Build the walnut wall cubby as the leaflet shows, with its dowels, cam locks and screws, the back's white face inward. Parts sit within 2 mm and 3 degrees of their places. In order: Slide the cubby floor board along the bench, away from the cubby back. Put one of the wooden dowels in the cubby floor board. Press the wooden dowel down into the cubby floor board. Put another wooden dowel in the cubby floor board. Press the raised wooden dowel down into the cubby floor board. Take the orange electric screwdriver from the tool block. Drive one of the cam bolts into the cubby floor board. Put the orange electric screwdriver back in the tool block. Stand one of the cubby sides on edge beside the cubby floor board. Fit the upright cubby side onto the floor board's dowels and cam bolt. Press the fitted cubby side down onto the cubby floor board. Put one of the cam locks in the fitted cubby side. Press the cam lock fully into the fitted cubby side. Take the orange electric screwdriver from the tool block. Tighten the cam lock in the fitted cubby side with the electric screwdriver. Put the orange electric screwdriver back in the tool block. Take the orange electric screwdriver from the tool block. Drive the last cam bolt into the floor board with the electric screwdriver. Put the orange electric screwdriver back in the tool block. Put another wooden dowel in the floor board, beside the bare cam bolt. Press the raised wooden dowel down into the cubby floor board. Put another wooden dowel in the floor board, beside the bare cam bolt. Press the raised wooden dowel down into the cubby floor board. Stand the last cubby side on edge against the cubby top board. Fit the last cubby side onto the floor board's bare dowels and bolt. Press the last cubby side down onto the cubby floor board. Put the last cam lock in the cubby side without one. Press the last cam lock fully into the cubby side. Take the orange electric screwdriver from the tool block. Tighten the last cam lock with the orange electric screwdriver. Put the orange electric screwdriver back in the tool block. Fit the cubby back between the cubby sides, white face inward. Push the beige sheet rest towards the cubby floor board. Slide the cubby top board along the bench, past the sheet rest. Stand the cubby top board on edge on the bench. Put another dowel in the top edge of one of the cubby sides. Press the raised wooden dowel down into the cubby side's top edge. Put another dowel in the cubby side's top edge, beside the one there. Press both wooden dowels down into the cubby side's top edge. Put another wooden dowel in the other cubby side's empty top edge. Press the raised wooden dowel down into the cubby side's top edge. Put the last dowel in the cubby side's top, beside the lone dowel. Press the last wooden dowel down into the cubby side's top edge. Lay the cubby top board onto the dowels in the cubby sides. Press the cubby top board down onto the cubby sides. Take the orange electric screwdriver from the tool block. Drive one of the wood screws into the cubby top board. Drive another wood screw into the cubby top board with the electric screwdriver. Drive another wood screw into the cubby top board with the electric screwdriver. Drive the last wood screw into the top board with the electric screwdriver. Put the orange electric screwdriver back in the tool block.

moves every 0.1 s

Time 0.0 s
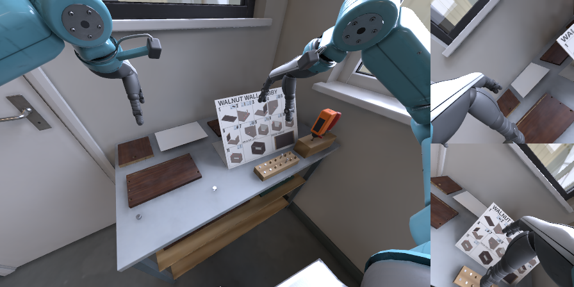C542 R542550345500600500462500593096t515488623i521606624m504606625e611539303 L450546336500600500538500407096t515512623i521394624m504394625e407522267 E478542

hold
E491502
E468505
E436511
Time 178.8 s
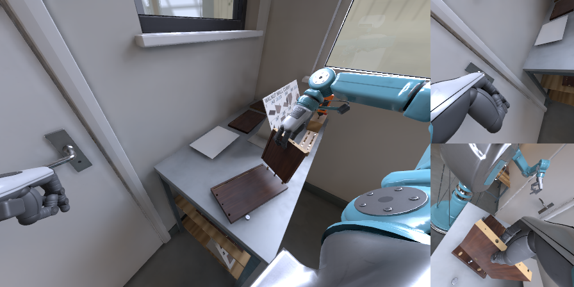C540 R563583351500600500413500451010t515528627i521554623m502552621e613529304 L421573286500600500535500406000t521456580i518452625m506457574e382553215 E465539

R498501500501498498500
R498501499501497497500
R498501498501497497500
R499501498501497497500
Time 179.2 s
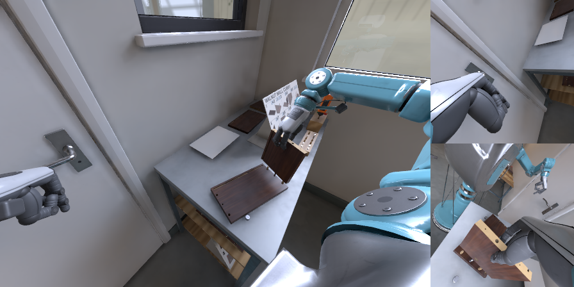C540 R562584351503600501415504447010t515528627i521554623m502552621e612530305 L421573286500600500535500406000t521456580i518452625m506457574e382553215 E465539

R499501499501497497500
R498501499500497497500
R498501499501497497500
R498501499501497497500
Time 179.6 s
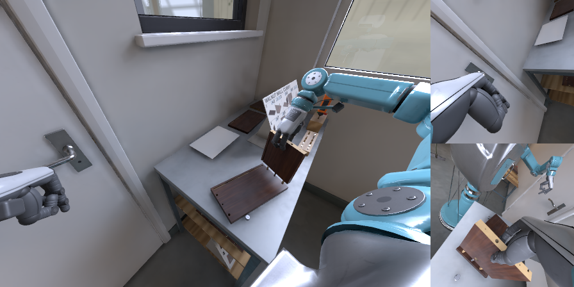C540 R562585351507600502417507444010t515528627i521554623m502552621e612531306 L421573286500600500535500406000t521456580i518452625m506457574e382553215 E465539

R499500499
R499500499500499499500
hold
hold
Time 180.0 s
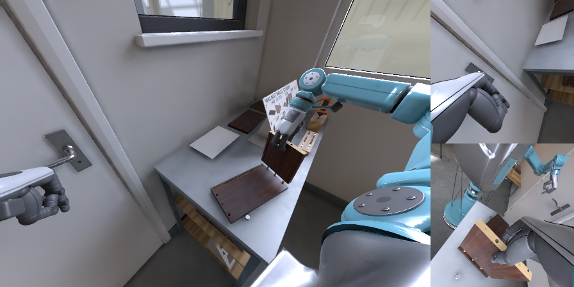C540 R562585351510599503419510442010t515528627i521554623m502552621e611532307 L421573286500600500535500406000t521456580i518452625m506457574e382553215 E465539

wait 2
R500502499
R500505499500499499500
R500507499
R500507499
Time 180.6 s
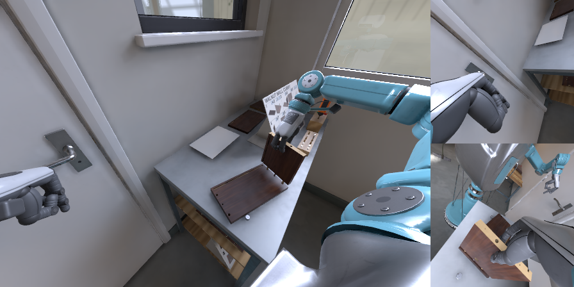C539 R562587350510599503419510442010t515528627i521554623m502552621e611533307 L421573286500600500535500406000t521456580i518452625m506457574e382553215 E465539

R500507499
R500508500
R500509500
R501511500500500500500
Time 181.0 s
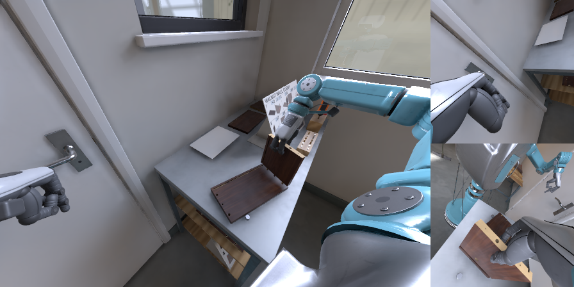C539 R562590350510599504419511442010t515527627i521553623m502551620e611533307 L421573287500600500535500406000t521456580i518452625m506457574e382553215 E465539

R501510500
hold
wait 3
R501503500t500512498i500496498m502495497
R500501500500500500500t500501500i500499500m500499500
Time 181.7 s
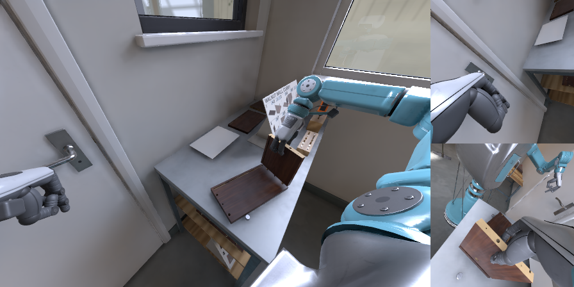C539 R562590350510599504420511442011t515526627i521553622m503551620e611533307 L421573286500600500535500406000t521456580i518452625m506457574e382553215 E465539

R500500500t500499500i500501500m500501500
Rt500499499i500502500m499502500
Rt500499499i500502500m499503500
Rt500498499i500503500m499503500
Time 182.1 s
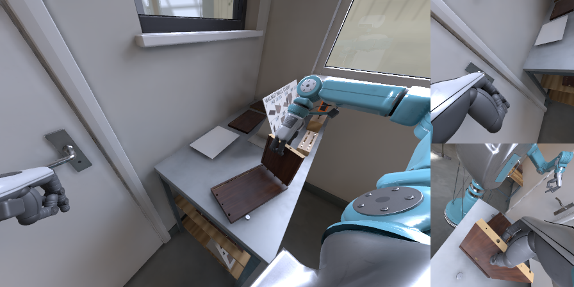C539 R562590350510599504420511441015t515524627i521555622m502553620e611532307 L421573286500600500535500406000t521456580i518452625m506457574e382553215 E465539

Rt500493499i500511502m499511503
Rt500493498i500518502m499517504
Rt500497498i500515502m501515504
Rt500501499i500507501
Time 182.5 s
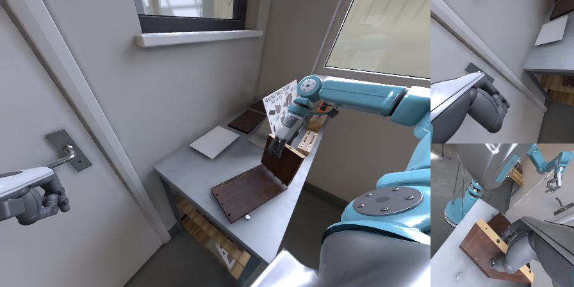C539 R562590350510599504420511442038t515519624i521572625m501570624e611532307 L421573286500600500535500406000t521456580i518452625m506457574e382553215 E465539

R500499500i500501501m503503502
R499492500t500502500 L499499501501503500500
R498483499 L497498501502507499500
R497472499 L494497502503512498500
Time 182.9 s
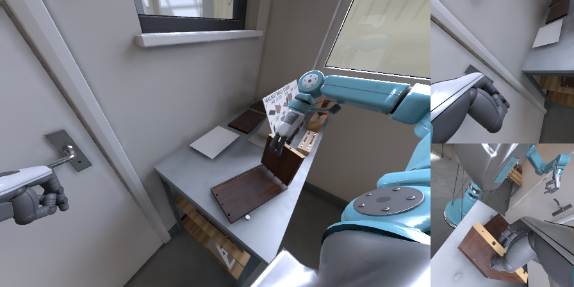C540 R561587350510599505420511441037t515521624i521572626m504572625e611532306 L420572287501600501530501405000t521456580i518452625m506457574e381553213 E465539

R497465498 L492497503504516498500
R498462499 L492495504505518498500
R500463500 L492495504505518498500
R500470500 L491495504505518498500
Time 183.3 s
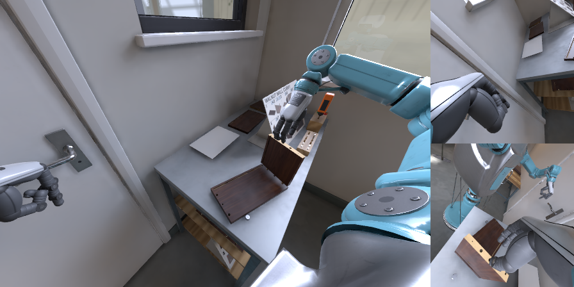C539 R560570350510599505420511442036t515521624i521572626m504572626e611533308 L417570289505600507503507400000t521456580i518452625m506457574e380555206 E465539

R500480500 L491496503505519497500
R500490500 L491496503505519497500
L491495504505518498500
L492495504505518498500
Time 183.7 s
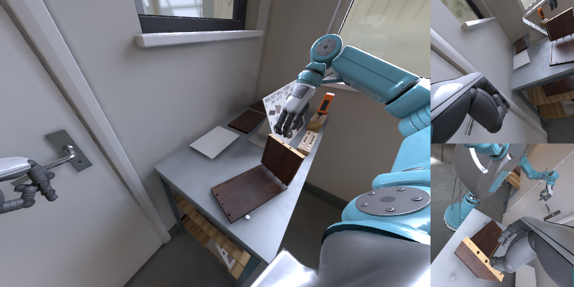C539 R560566350510599505420511442036t515521624i521572626m504572626e610536309 L413568290511599513477515404000t521456580i518452625m506457574e379556201 E465539

L492496504505519498500
R500500500 L491496504505519498500
L491495505504518498500
L492495504504518498500
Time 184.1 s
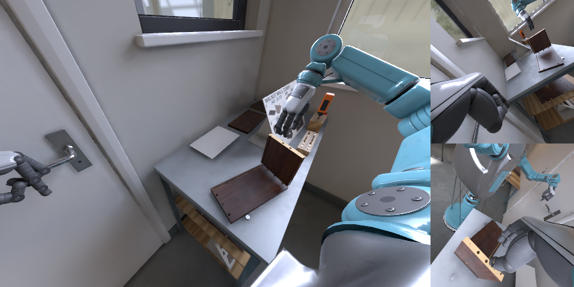C539 R560566350510599504420511442036t515521624i521572626m504572626e610536309 L410566292518597515453522415000t521456580i518452625m506457574e380558203 E465539

L493496504505517498500
L494498503504513499500
L496498502502509499500
hold
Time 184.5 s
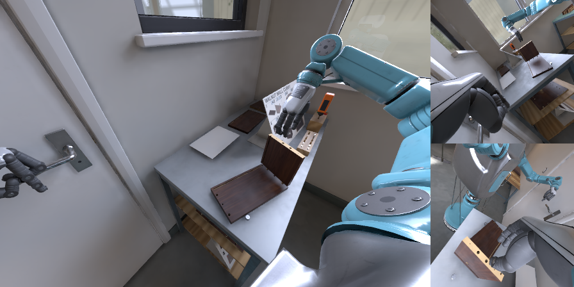C539 R560566350510599504420511442036t515521624i521572626m504572626e610536309 L408565293523596516439527426000t521456580i518452625m506457574e381560207 E465539

hold
L500500500
hold
B499499499
B493495492
B483487478
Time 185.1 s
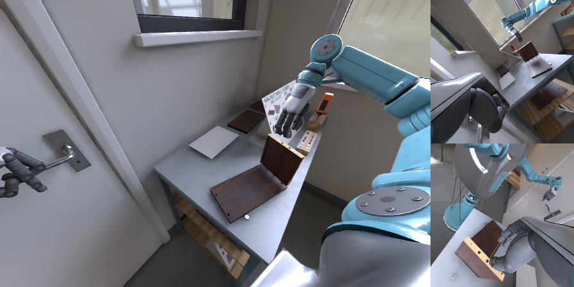C540 R561566350510599504420511442036t515521624i521572626m504572626e611536309 L408565293523596516439527425000t521456580i518452625m506457574e382559207 E465539

B470478463
B460471451
B455468444
B453467441
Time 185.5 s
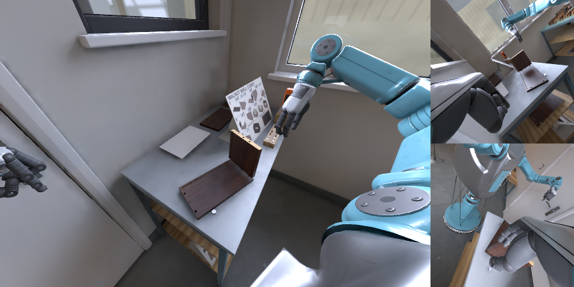C540 R560566350510599504420511442036t515521624i521572626m504572626e610536309 L408565293523596516439527425000t521456580i518452625m506457574e381559207 E465539

B455469444
B462473452
B472480464
B484488479
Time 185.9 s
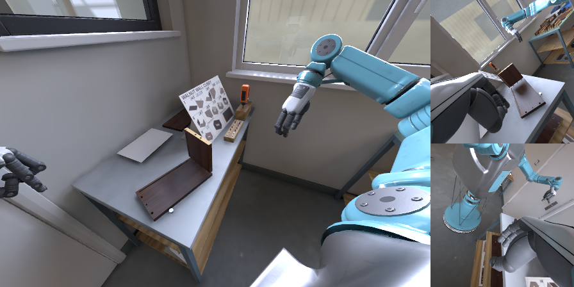C539 R560566350510599505420510442036t515521624i521572626m504572626e611536308 L408565293522596516439527425000t521456580i518452625m506457574e381560208 E465539

B496495491
B506492492
B515482484
B521470473
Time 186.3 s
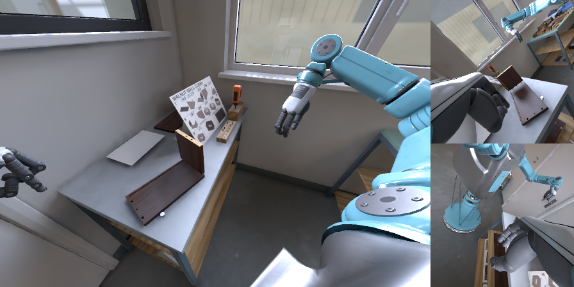C539 R561565350510599505420511442036t515521624i521572626m504572626e612536311 L408565293523596516439527425000t521456580i518452625m506457574e382560211 E465539

B527460464
B531453458
B533449455
B534448454
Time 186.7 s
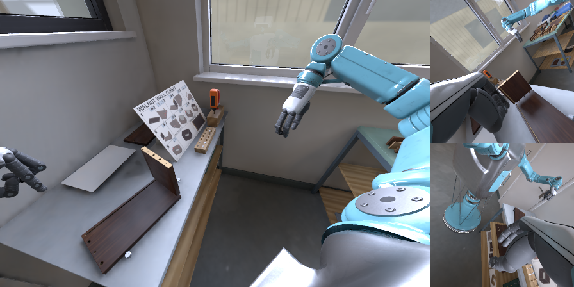C539 R561566350510599505420511442036t515521624i521572626m504572626e610536309 L408565293523596516439527425000t521456580i518452625m506457574e381559207 E465539

B533450454
B531454458
B527461464
B521469472
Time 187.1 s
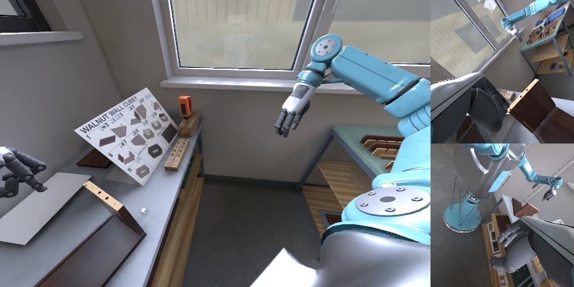C540 R560566350510599504420510442036t515521624i521572626m504572626e610536309 L408565293523596516439527425000t521456580i518452625m506457574e381559207 E465539

B514480481
B506491491
hold
hold
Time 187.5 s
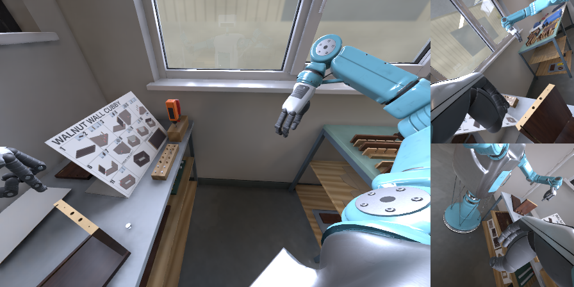C540 R560566350510599504420511442036t515521624i521572626m504572626e610536309 L408565293523596516439527425000t521456580i518452625m506457574e381559207 E465539

hold
hold
hold
hold
hold
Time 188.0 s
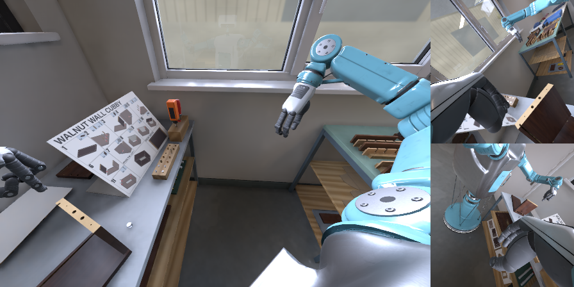C539 R560566350510599504420511442036t515521624i521572626m504572626e610536309 L408565293523596516439527425000t521456580i518452625m506457574e381559207 E465539

E513500
E539498
E573495
E604493
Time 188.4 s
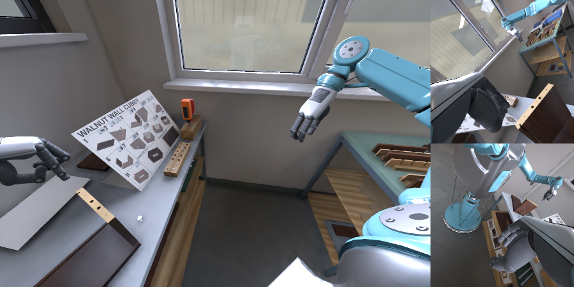C539 R576566340511599503412511453036t515521624i521572626m504572626e620536294 L417565305525596513430527434000t521456580i518452625m506457574e379560224 E473539

E626491
E634491
E628491
E607493
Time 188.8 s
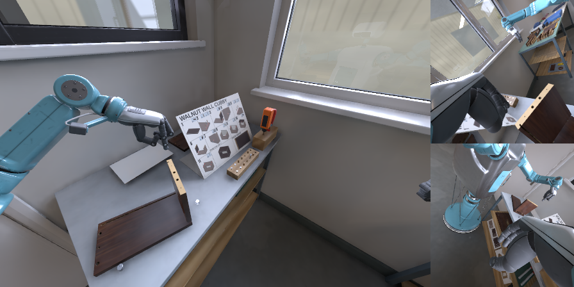C537 R623567284511599497401511506036t515521624i521572626m504572626e636537222 L470566337528596498406527481000t521456580i518452625m506457574e394560288 E504537

E574495
hold
hold
hold
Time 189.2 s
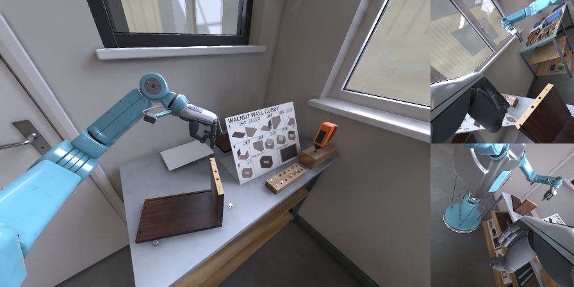C536 R633567251510599494405511530036t515521624i521572626m504572626e630537188 L498566341526596491404527505000t521456580i518452625m506457574e412561312 E519536

hold
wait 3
Rt504502500i500504500m500501500
Rt529516498i501523499m500512502
Rt548537485i503544492m500535503
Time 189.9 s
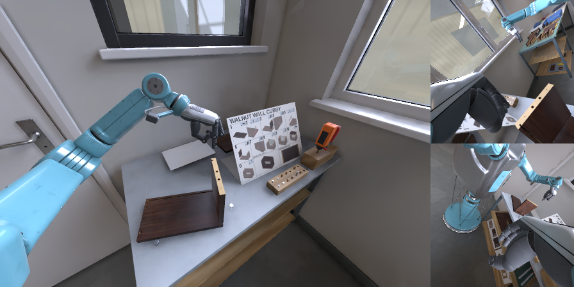C536 R633567251509599494406511531038t524524625i521580626m504575626e630537187 L498566341526596491404527506000t521456580i518452625m506457574e413561313 E519536

Rt546555468i505560475m500562490
Rt519562457m501559481
Rt492551462i502521484m501542476
Rt488526479i501508493
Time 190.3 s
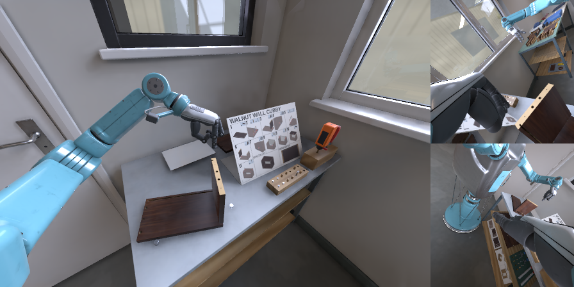C536 R633567251510599494406511531033t569593581i526638603m504644611e630537187 L498566341526596491404527506000t521456580i518452625m506457574e413561313 E519536

Rt492507496i499500501m500507494
Rt499492507i494478517m499482512
Rt494478513i490445528m499428518
Rt482466512i493422520m501400484
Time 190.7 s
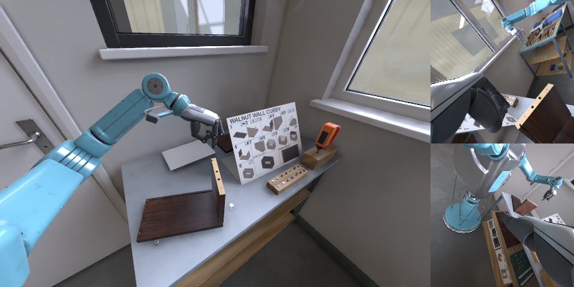C536 R633567251510599494406511531012t558593583i520616619m503622622e630537187 L498566341526596491404527506000t521456580i518452625m506457574e413561313 E519536

Rt470458501i497432506m503421455
Rt471464493i501460497m502466455
Ri501487497
Rt492490497i500498500m500499493
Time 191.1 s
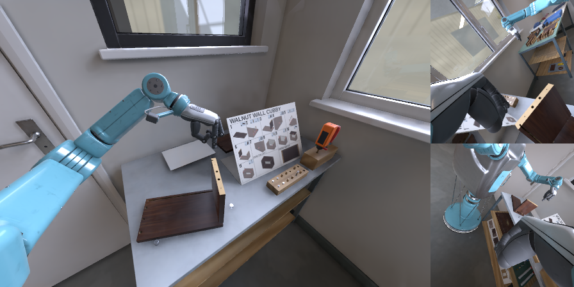C536 R633567251509599494405511531000t527548583i517552626m506544577e630537187 L498566341526596491404527506000t521456580i518452625m506457574e413561313 E519536

Rt497497498i500496499
R497500504t498498499i500497499 L500505500
R490501511500499501500t497499498 L501515501
R482502521500499502500 L501524502500501500500
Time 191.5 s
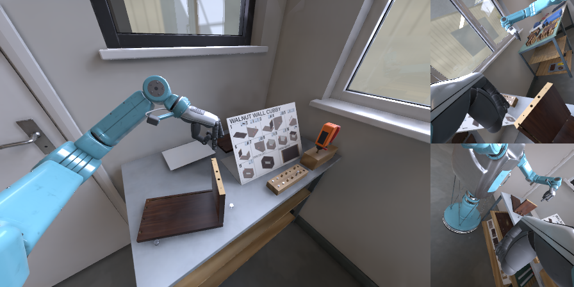C536 R631567253509599495405510530000t522544581i517548625m506544575e630541190 L498569341526596491404527506000t521456580i518452625m506457574e412562312 E519536

R474502532500498503500t499500499e506537539 L501528502
R468502539500498504500e504524542 L501524501
R465502541500497504500e501514538 L500516500
R463503539501497504500e499511538 L500508500
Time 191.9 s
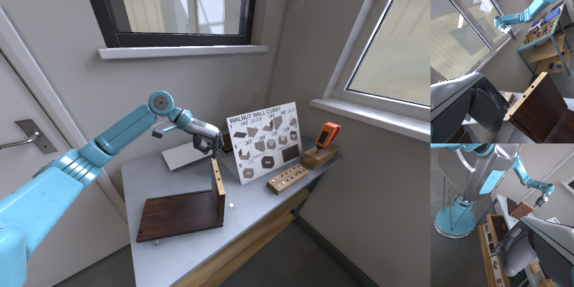C536 R620568265505600494404506528000t521545580i517548625m506544575e632552206 L499578342526596491404527507000t521456580i518452625m506457574e412566310 E519536

R461503537501497504500 L500503500
R459503535501498505500
R456503532501498505500 L500500500
R454503529501497505500
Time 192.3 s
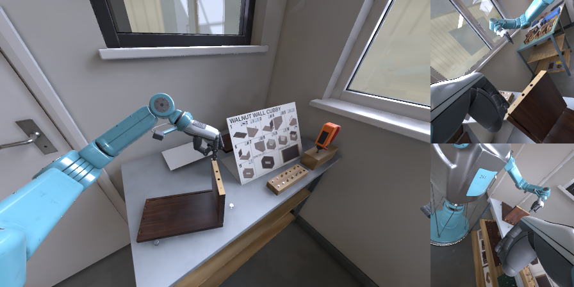C536 R601569282498600495403500524000t521545580i517548625m506544575e630558222 L499579342526596491404527507000t521456580i518452625m506457574e412567310 E519536

R453503526501497505500
R452503525501497505500
R452503524501498504500
R452502524501498504500
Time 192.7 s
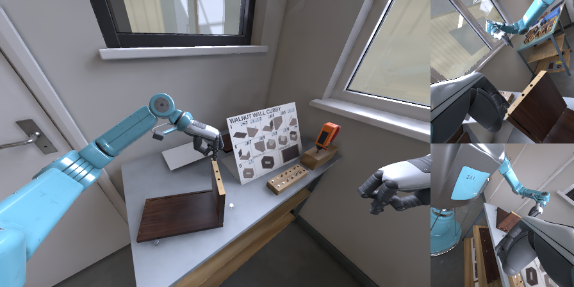C536 R580571293492600495402493520000t521545580i517548625m506544575e624562237 L499579342526596491404527507000t521456580i518452625m506457574e412567310 E519536

R452503524501497505500e482505532
R451503524501497505500
R451503524501498505500
R450503522500498505500
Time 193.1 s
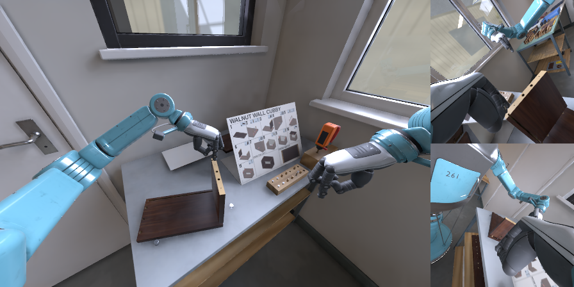C536 R559572303486599496402487516000t521545580i517548625m506544575e615565250 L499579342526596491404527507000t521456580i518452625m506457574e412567310 E519536

R450503520500497504500
R449503517501497504500
R448503513502498505500
R447503509501498505500
